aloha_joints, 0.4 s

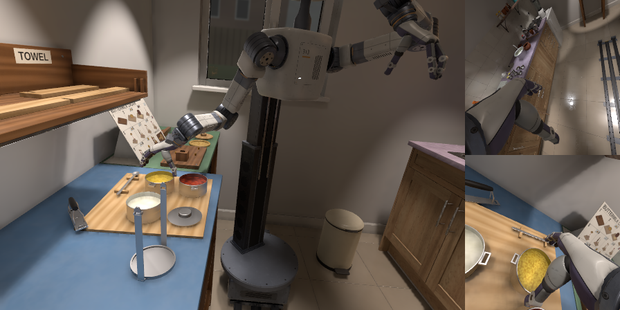R joints -34 -1 62 115 -12 -93 85, -18 -588 97, -6 -5 -100, -78 -62 8, 96, tips 15 -22 118, 21 116 118, 4 117 120, -13 117 116, -28 114 95. L joints 108 13 -82 100 72 -96 84, 519 -46 517, 0 0 -100, -100 0 0, 96, tips 15 12 123, 21 -106 124, 4 -106 125, -13 -107 122, -28 -104 102. Torso joints 855. Base. Camera 852 -880 495, -76 55 -34, 56 82 8
[1.877, 0.231, -1.436, 1.737, 1.252, -1.675, 1.468, 1.00, 0.015, 0.012, 0.123, 0.021, -0.106, 0.124, 0.004, -0.106, 0.125, -0.013, -0.107, 0.122, -0.028, -0.104, 0.102, -0.600, -0.015, 1.074, 2.008, -0.215, -1.619, 1.483, 1.00, 0.015, -0.022, 0.118, 0.021, 0.116, 0.118, 0.004, 0.117, 0.120, -0.013, 0.117, 0.116, -0.028, 0.114, 0.095, 0.855, 0.000, 0.000, 0.000]

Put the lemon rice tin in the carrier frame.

[1.877, 0.230, -1.436, 1.737, 1.253, -1.676, 1.468, 1.00, 0.015, 0.012, 0.123, 0.021, -0.106, 0.124, 0.004, -0.106, 0.125, -0.013, -0.107, 0.122, -0.028, -0.104, 0.102, -0.602, -0.018, 1.017, 1.899, -0.235, -1.521, 1.559, 1.00, 0.015, -0.022, 0.118, 0.021, 0.116, 0.118, 0.004, 0.116, 0.120, -0.013, 0.117, 0.116, -0.028, 0.114, 0.095, 0.855, 0.000, 0.000, 0.000]
